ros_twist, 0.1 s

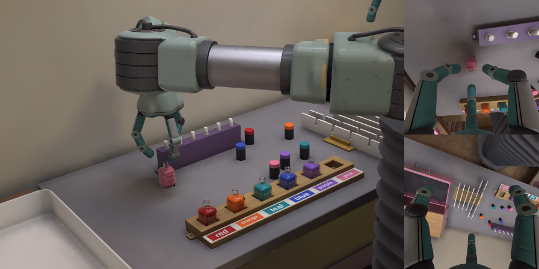R 434 -130 299, 0 0 -100, 0 100 0, 142, tips 0 -82 147, 71 41 147, -71 41 147. L 541 398 84, -1 0 -100, 56 -83 0, 46, tips 0 31 146, 27 -16 146, -27 -15 146. Base. Camera -530 749 616, 85 -34 -41, -40 -91 -6

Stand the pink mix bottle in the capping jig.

right_twist: {linear: {x: -0.005, y: 0.000, z: 0.002}, angular: {x: 0.00, y: 0.00, z: 0.00}}
right_gripper: {position: 0.142}
right_thumb: {thumb_x: 0.000, thumb_y: 0.000, thumb_z: 0.000}
right_index: {index_x: 0.000, index_y: 0.000, index_z: 0.000}
right_middle: {middle_x: 0.000, middle_y: 0.000, middle_z: 0.000}
left_twist: {linear: {x: 0.000, y: 0.000, z: 0.000}, angular: {x: 0.00, y: 0.00, z: 0.00}}
left_gripper: {position: 0.047}
left_thumb: {thumb_x: 0.000, thumb_y: 0.000, thumb_z: 0.000}
left_index: {index_x: 0.000, index_y: 0.000, index_z: 0.000}
left_middle: {middle_x: 0.000, middle_y: 0.000, middle_z: 0.000}
cmd_vel: {linear: {x: 0.000, y: 0.000}, angular: {z: 0.00}}
